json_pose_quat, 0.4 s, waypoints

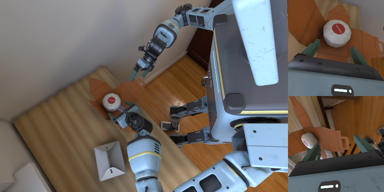R 408 -150 44, 36 40 -84, -58 -61 -54, 110. L 487 48 34, 56 -53 -63, -69 -73 0, 98. Base. Camera 419 326 819, -6 -42 -90, -99 -8 11
{"right": {"position": [0.408, -0.150, 0.044], "rotation": [0.262, -0.893, 0.352, -0.101], "gripper": 0.110}, "left": {"position": [0.487, 0.048, 0.034], "rotation": [0.159, 0.838, -0.334, 0.400], "gripper": 0.098}, "base": [0.000, 0.000, 0.000]}

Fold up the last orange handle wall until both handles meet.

{"right": {"position": [0.422, -0.136, 0.024], "rotation": [0.266, -0.892, 0.351, -0.105]}, "left": {"position": [0.479, 0.056, 0.027], "rotation": [0.164, 0.832, -0.332, 0.413], "gripper": 0.050}}
